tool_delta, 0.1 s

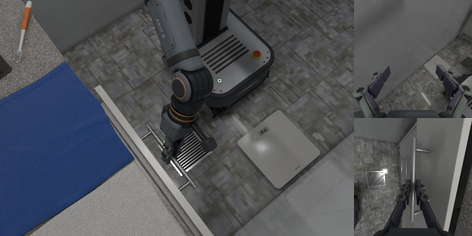R -35 716 187, -23 89 -39, -72 -42 -55, 11. L 640 574 653, 17 66 -73, -97 24 -2, 106. Camera 1459, -2 93 37, 100 3 0

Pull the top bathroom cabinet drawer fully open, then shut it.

R503464484500500500489 L500500500500500500500
